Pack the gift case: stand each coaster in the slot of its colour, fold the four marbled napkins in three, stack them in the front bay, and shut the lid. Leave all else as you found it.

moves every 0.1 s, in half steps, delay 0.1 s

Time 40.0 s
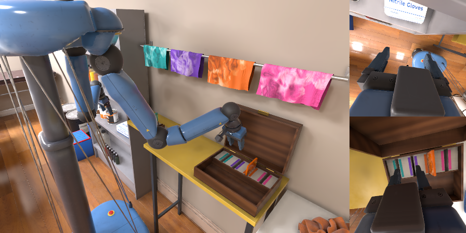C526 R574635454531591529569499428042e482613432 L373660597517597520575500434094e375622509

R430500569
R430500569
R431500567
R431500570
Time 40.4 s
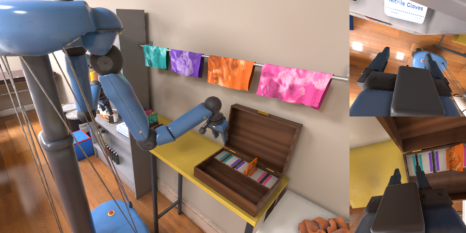C526 R558635469531591529569499427042e470617436 L373660597517597520575500434094e375622509

R431500570
R430500569
R430500569
R431500570
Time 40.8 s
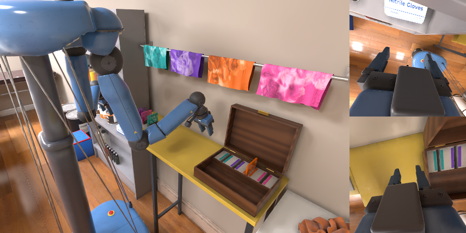C526 R543635485531591529569499427042e461620438 L373660597517597520575500434094e375622509

R431500570
R431500567
R431500567
R430500569
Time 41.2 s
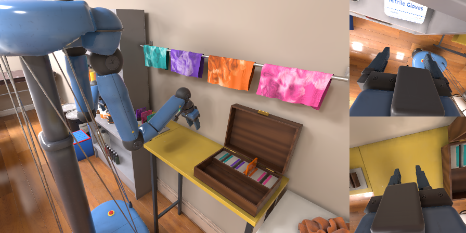C526 R527635500531591529569499427042e454621440 L373660597517597520575500434094e375622509

R430500569
R431500570
R431500570
R430498569
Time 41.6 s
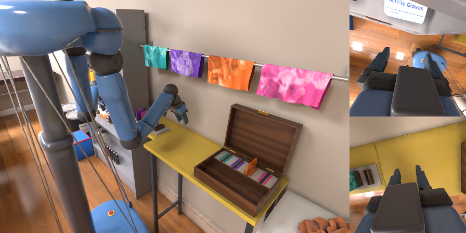C526 R512635515531591529569499427042e451621443 L373660597517597520575500434094e375622509

R430498569
R430500569
R433500569
R430500569
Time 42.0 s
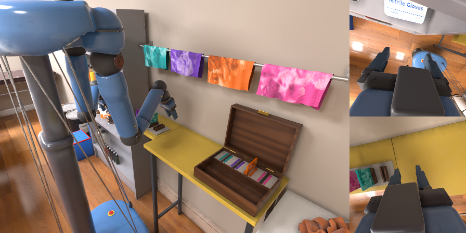C526 R496635531531591529569500427042e450620449 L373660597517597520575500434094e375622509

R430500569
R430500569
R431500567
R436504563
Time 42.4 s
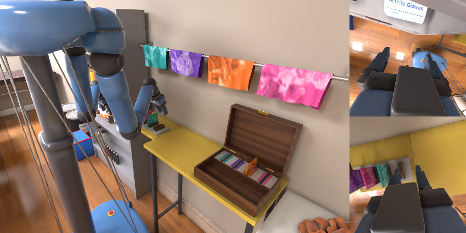C526 R481635546531591529569499427042e448617459 L373660597517597520575500434094e375622509

R440510559
R450520549
R459530538
R471540525
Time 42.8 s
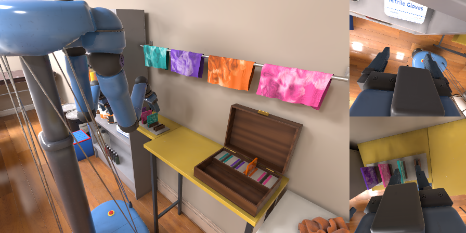C526 R468638559531591529569499427042e444614468 L373660597517597520575500434094e375622509

R483546514
R492550507
R496550501
R499544498
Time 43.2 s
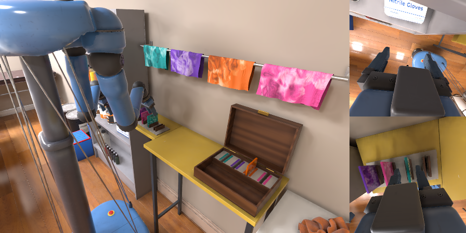C526 R463648563531591529569500428042e443613469 L373660597517597520575500434094e375622509

R500534500
R500522500
R500514500
hold
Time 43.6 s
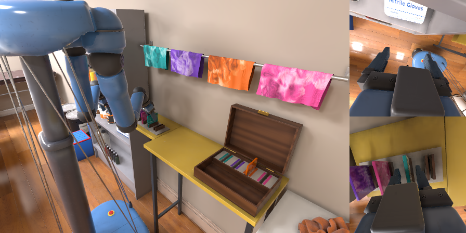C526 R463656563531591529569500428042e443614467 L373660597517597520575500434094e375622509

hold
R500500500500500500460
R500500500500500500460
R500498500500500500460
hold
R500500500500500500463
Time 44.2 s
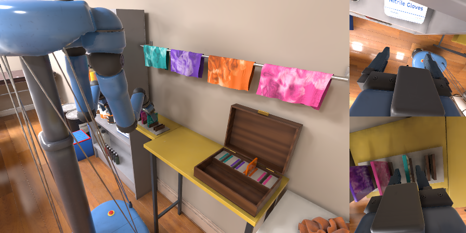C526 R463657563531591529569500428037e443614467 L373660597517597520575500434094e375622509

hold
hold
hold
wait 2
R500494497
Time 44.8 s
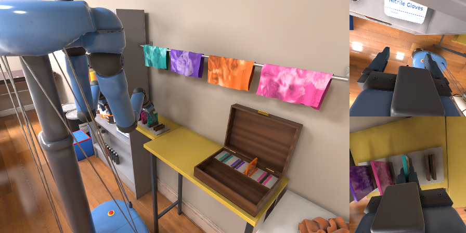C526 R463656563531591529569500428012e443614467 L373660597517597520575500434094e375622509

R500486497
R500474500
R500464500
R505452496
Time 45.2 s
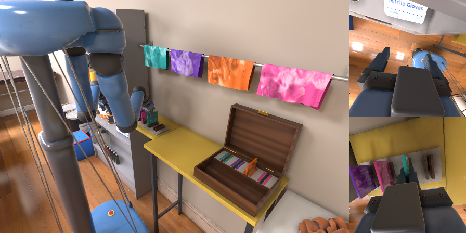C526 R463653563531591529569500428012e443614467 L373660597517597520575500434094e375622509

R512444492
R521446482
R532452473
R544462459
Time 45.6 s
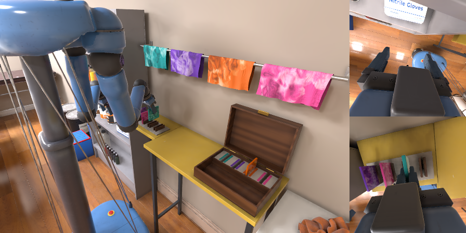C526 R466641560530591529569500428012e443614468 L373660597517597520575500434094e375622509

R555472447
R563486438
R569494433
R572498430
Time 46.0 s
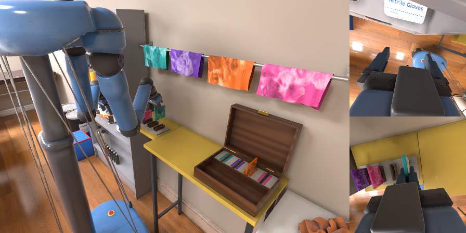C526 R479636548530591529569500428012e447616461 L373660597517597520575500434094e375622509

R572498430
R572500430
R572500430
R570500429
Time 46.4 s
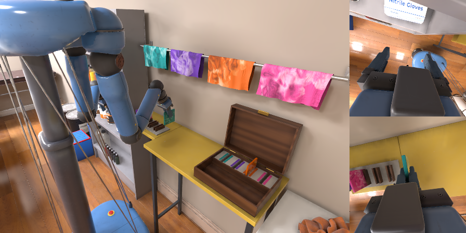C526 R495636533530591529569500428012e450619451 L373660597517597520575500434094e375622509

R570498429
R573498429
R572500430
R570500429
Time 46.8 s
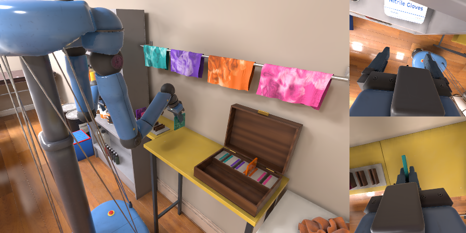C526 R511636517530591529569500428012e451621444 L373660597517597520575500434094e375622509

R572498430
R572498430
R572500430
R572500430
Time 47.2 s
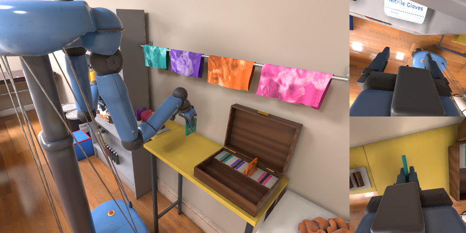C526 R527636501530591529569500428012e454621440 L373660597517597520575500434094e375622509

R570498429
R570498429
R572498430
R572498430
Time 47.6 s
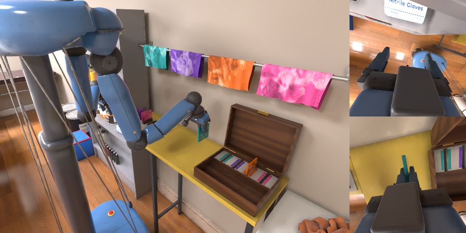C526 R543636486530591529569500428012e460620439 L373660597517597520575500434094e375622509

R570500431
R567504434
R562506441
R555512450
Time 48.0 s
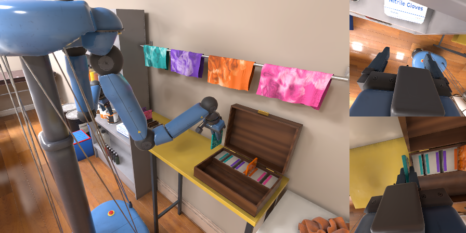C526 R558637471530591529569500428012e469618437 L373660597517597520575500434094e375622509

R545518461
R532522475
R522520486
R512516492
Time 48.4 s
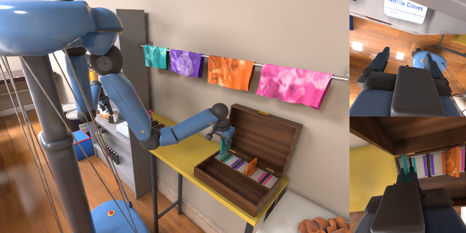C526 R567641463530591529569500428012e475616435 L373660597517597520575500434094e375622509

R506510495
hold
R500500500
hold
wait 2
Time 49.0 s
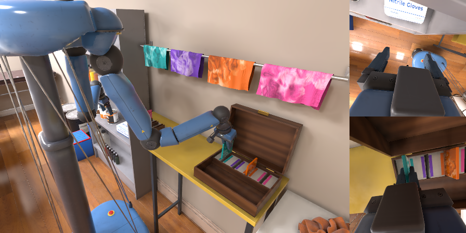C526 R569644462531591529569500428012e476615435 L373660597517597520575500434094e375622509

R500502500
R500508500
R500510500
R500510500
R498510501
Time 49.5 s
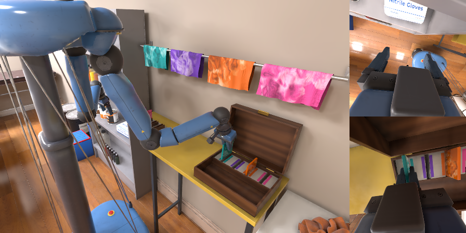C526 R569645462531591529569500428012e475615435 L373660597517597520575500434094e375622509

R498510501
R500510500
R499510498
R499510498
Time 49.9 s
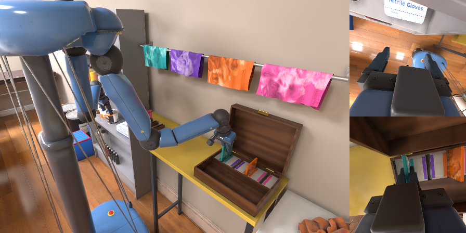C526 R569648463531591529569500428012e475616434 L373660597517597520575500434094e375622509

R500510500
R500510500
R500510500
R500510500
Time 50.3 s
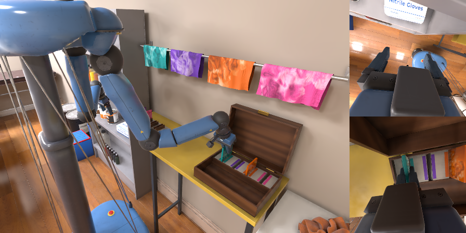C526 R569650463531591529569500428012e474616434 L373660597517597520575500434094e375622509

R500510500
R500508500
R500508500
R499510498
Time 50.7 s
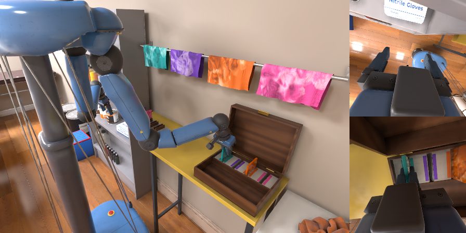C526 R569653463531591529569500428012e474616434 L373660597517597520575500434094e375622509

R499510498
R500510500
R500510500
R498508501
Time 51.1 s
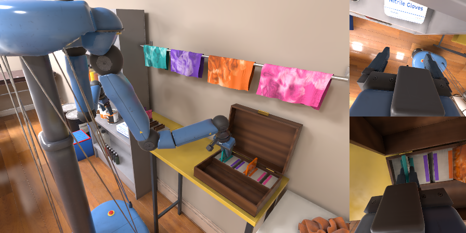C526 R569655462531591529569500428012e473616434 L373660597517597520575500434094e375622509

R498506501
hold
hold
R499502498500500500518
R499500498
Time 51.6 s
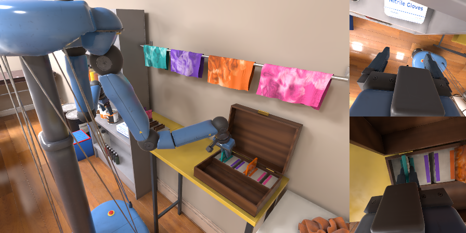C526 R569656463531591529569500428012e473616434 L373660597517597520575500434094e375622509

hold
hold
R500498500
hold
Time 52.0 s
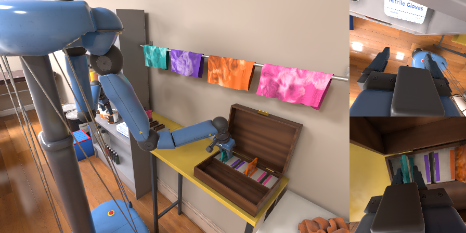C526 R569657463531591529569500428030e473616434 L373660597517597520575500434094e375622509

hold
hold
hold
R500492500
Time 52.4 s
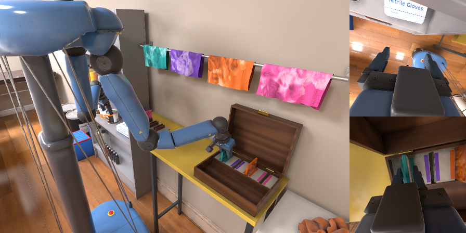C526 R569656463531591529569500428030e473616434 L373660597517597520575500434094e375622509

R499482498
R499468498
R497454500500500500505
R490444506
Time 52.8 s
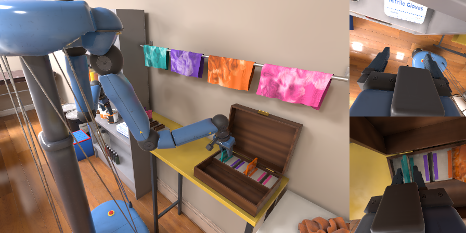C526 R569653462531591529569500428030e473616434 L373660597517597520575500434094e375622509

R479438515500500500509
R467442526
R453452538501500502504
R441468551
